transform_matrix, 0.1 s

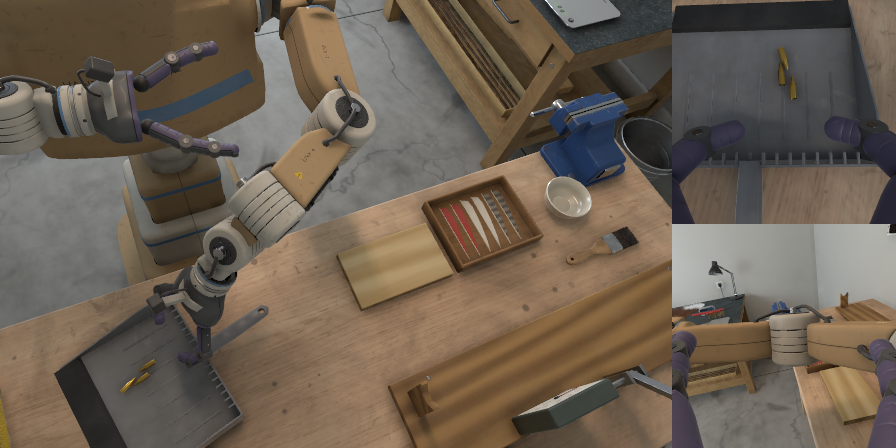R 291 74 381, 13 99 -7, 97 -14 -20, 126, tips 0 -74 146, 0 74 147. L 479 -92 89, 16 -57 -81, -97 -26 -1, 55, tips 0 36 135, 0 -35 135. Camera 726 -3 868, -39 27 -88, 39 91 11
right matrix: 0.209 0.970 0.126 0.291 0.043 -0.138 0.989 0.074 0.977 -0.201 -0.070 0.381; gripper: 0.126; thumb: 0.000 -0.074 0.146; index: 0.000 0.074 0.147
left matrix: 0.202 -0.967 0.157 0.479 -0.780 -0.256 -0.572 -0.092 0.593 -0.007 -0.805 0.089; gripper: 0.055; thumb: 0.000 0.036 0.135; index: 0.000 -0.035 0.135

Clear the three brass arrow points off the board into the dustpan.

right matrix: 0.208 0.970 0.127 0.291 0.044 -0.139 0.989 0.074 0.977 -0.200 -0.072 0.381
left matrix: 0.206 -0.968 0.140 0.479 -0.797 -0.249 -0.550 -0.040 0.568 0.002 -0.823 0.109; gripper: 0.054; thumb: 0.000 0.035 0.134; index: 0.000 -0.036 0.135
